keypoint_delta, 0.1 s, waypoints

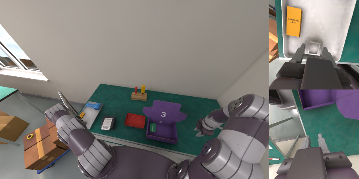R 456 673 246, 1 100 0, 21 -1 98, 30. L -527 875 409, 8 97 25, 97 -1 -26, 62. Base. Head 12 44. Camera 904, 0 70 72, 100 0 0

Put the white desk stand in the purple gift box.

R500500500500500500500500500 L500504500492501502509500498 B500499500 E504500
